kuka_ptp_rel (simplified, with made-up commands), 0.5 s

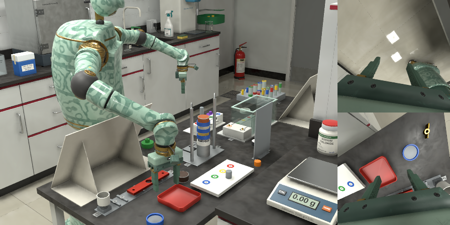R joints 80 86 -101 82 115 -75 70, 359 -603 103, -1 1 -100, -82 -58 0, 72. L joints 73 71 -94 67 114 -73 15, 432 580 68, 1 0 -100, -1 -100 0, 73. Torso joints 341. Base. Camera 411 -1768 794, -3 94 -35, 100 2 -3

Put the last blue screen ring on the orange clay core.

R: PTP_REL {A1 -6.76, A2 -1.03, A3 -2.11, A4 -13.78, A5 7.64, A6 8.00, A7 -18.15}
